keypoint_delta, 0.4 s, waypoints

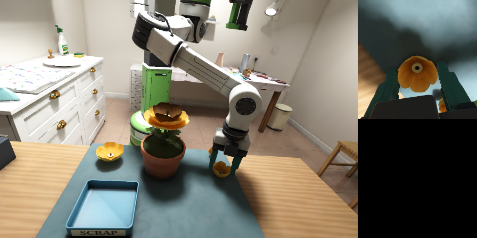R 189 368 402, 0 100 0, -97 0 24, 57. Camera 410, 7 47 88, 99 -14 0

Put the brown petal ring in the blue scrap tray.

R500493500507501498493501502
